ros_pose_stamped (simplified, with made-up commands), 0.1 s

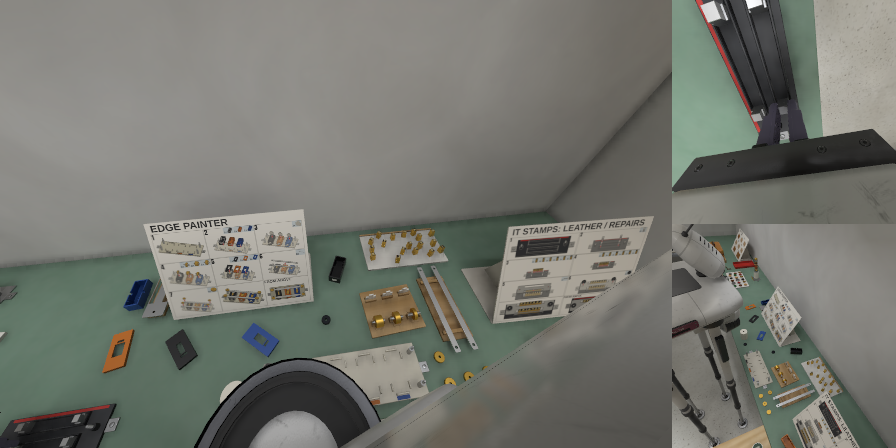R 507 593 37, 0 1 -100, -96 28 0, 12. Base. Head -24 46. Camera 244 -33 689, 64 -29 -72, -41 -91 0
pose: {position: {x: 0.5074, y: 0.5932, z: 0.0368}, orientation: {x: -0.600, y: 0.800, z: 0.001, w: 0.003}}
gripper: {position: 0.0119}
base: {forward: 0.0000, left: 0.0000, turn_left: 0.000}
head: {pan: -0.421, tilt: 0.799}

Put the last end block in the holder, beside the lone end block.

pose: {position: {x: 0.5084, y: 0.5955, z: 0.0347}, orientation: {x: -0.600, y: 0.800, z: 0.001, w: 0.003}}
gripper: {position: 0.0000}
base: {forward: 0.0000, left: 0.0001, turn_left: 0.000}
